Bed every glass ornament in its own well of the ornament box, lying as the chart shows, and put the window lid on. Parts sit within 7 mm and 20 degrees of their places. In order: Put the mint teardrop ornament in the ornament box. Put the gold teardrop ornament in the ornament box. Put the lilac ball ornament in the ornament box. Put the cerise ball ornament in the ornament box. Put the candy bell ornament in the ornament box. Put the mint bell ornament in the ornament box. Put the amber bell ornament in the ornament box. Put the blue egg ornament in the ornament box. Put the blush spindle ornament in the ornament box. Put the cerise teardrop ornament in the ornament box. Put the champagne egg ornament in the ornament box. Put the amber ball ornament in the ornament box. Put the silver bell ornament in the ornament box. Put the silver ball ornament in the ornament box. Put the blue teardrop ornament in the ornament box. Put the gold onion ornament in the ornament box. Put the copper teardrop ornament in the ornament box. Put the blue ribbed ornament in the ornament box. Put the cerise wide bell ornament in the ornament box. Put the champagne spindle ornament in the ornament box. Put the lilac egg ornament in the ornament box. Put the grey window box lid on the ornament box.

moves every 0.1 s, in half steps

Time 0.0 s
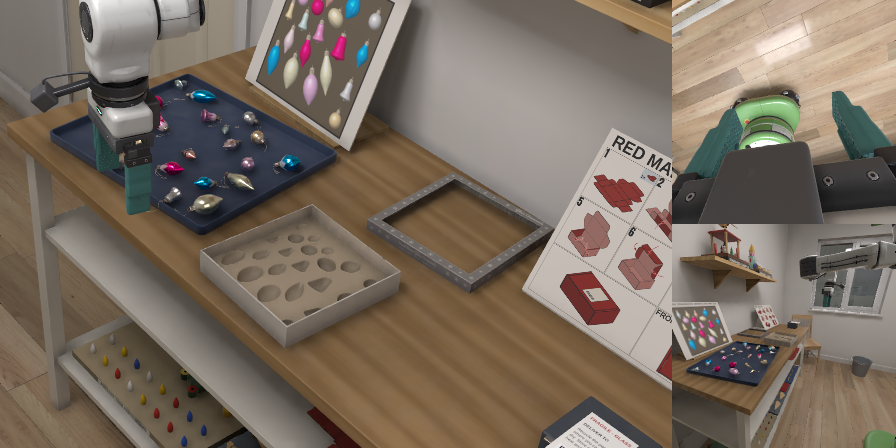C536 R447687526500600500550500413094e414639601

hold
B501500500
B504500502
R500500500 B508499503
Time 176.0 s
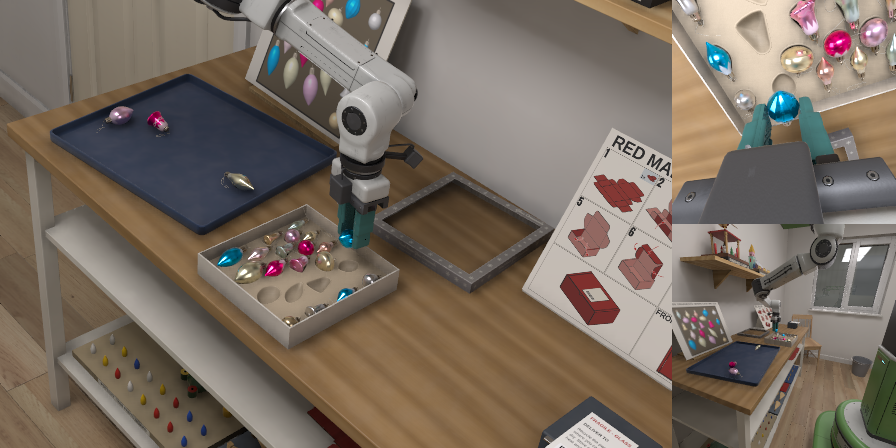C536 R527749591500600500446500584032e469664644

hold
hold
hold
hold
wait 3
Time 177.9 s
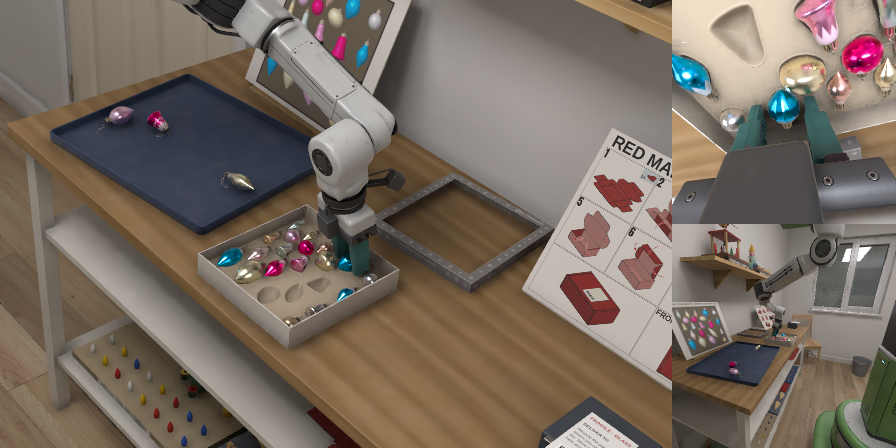C536 R527761591517598512445500583037e468669642

R500498500500500500497
hold
hold
hold
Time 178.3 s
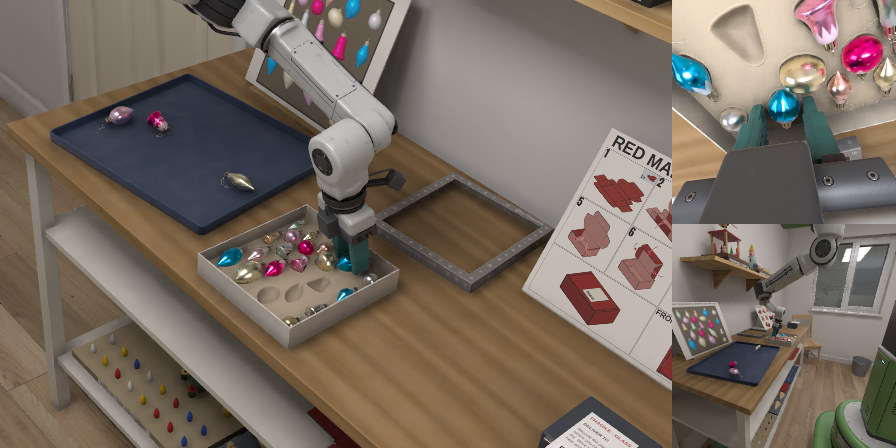C536 R527761591517598512445500583038e468669642

R500500500500500500497
hold
hold
hold
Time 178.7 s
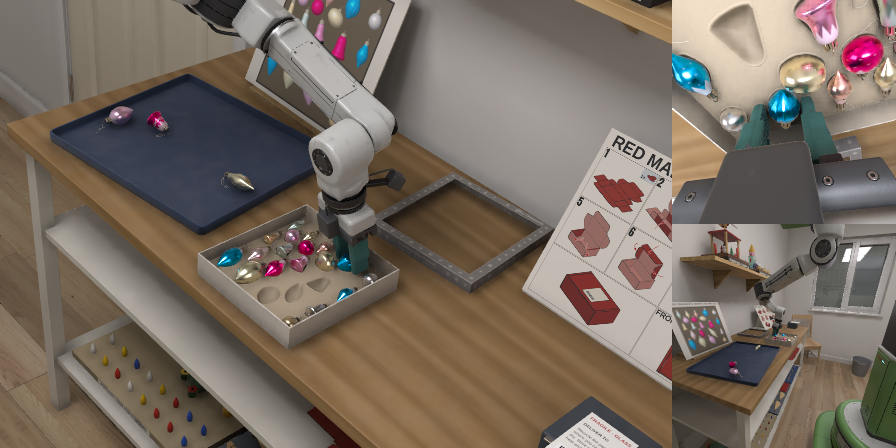C536 R527761591517598512445500583035e468669642

R500462500e506474513
R497428503500498500500
R481422522500490500500
R459444540499480502505
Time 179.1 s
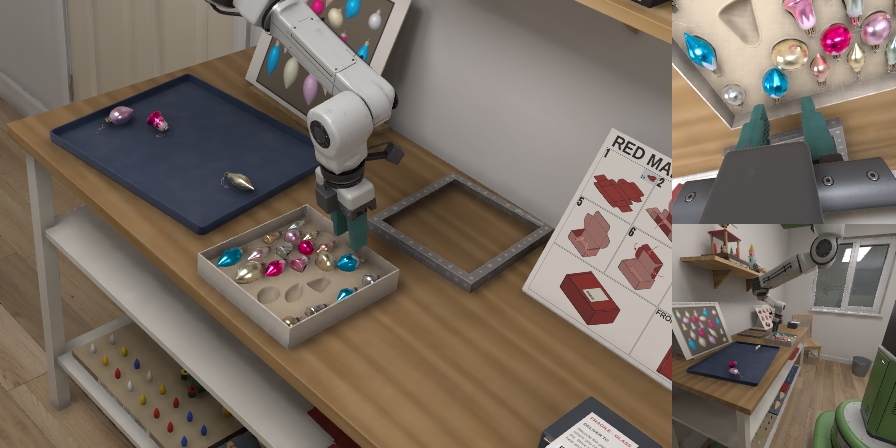C536 R525749594517598512441500581035e468663647

R438466569497466503500
R418486587495456505500e424496577
R409496598495450505500
R407498598497448505500
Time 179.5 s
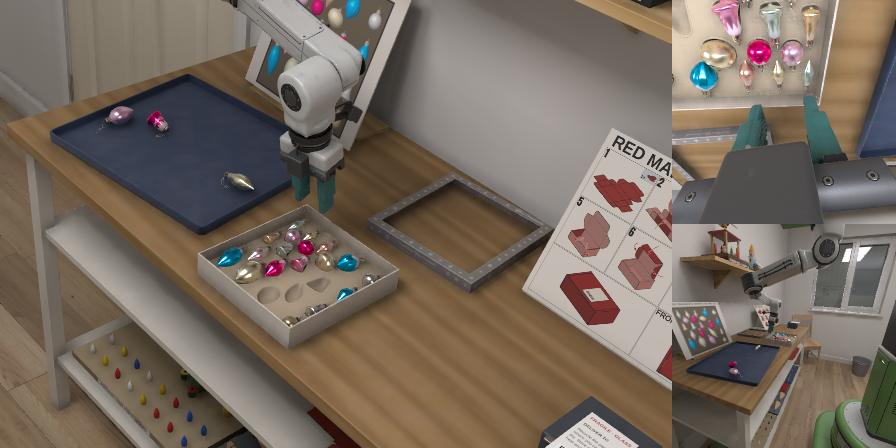C536 R508746613510599513418501558040e453661662

R407500598497448503500
R407502598495450504500
R407502598495450504500e381494552
R407500598495450504500
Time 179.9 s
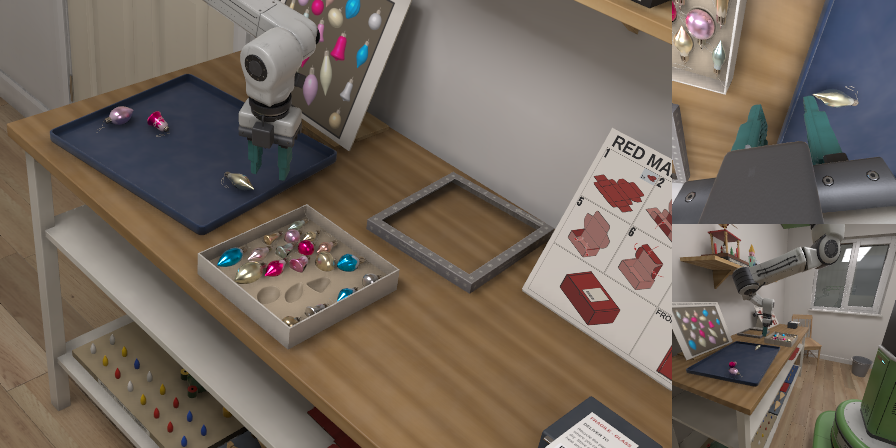C536 R489746633503599512403500524040e429662675

R409500598494450502500
R409500598494450502500
R410500595494450502500
R409500598494450500500
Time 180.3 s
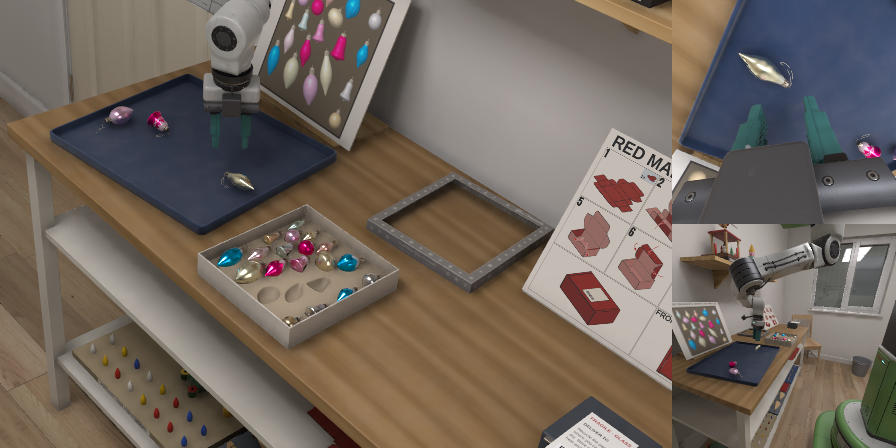C536 R470746654499600508401500488040e402660680

R409500598496450499500
R411500597496450499500
R410500595496450499500e398484483
R411500597495450497500e405484479
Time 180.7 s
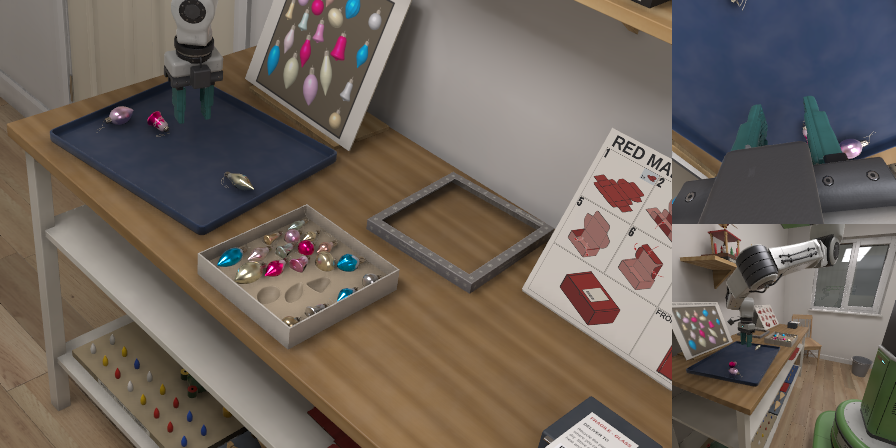C536 R451746675498600504412500453040e378657678

R411502597495450497500
R416508594495452497500
R428524578497460497500
R447540556498470499500
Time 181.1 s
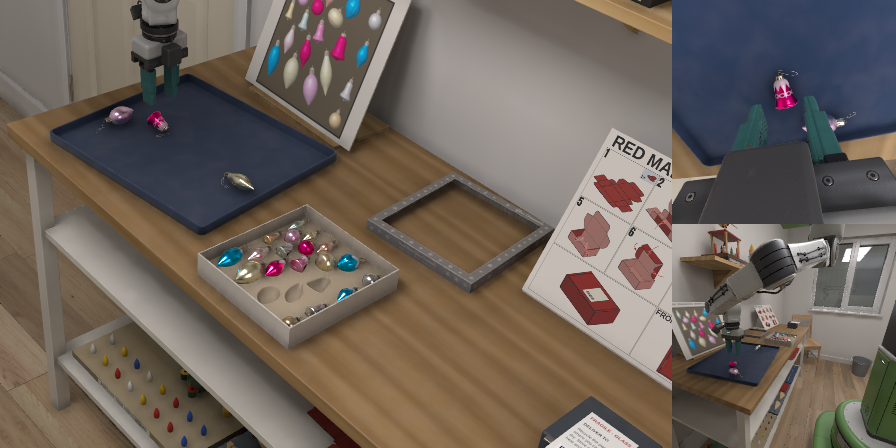C536 R435750693500600500431500427040e362657672

R471542531500482500500
R491532511
R500518500
R500506500
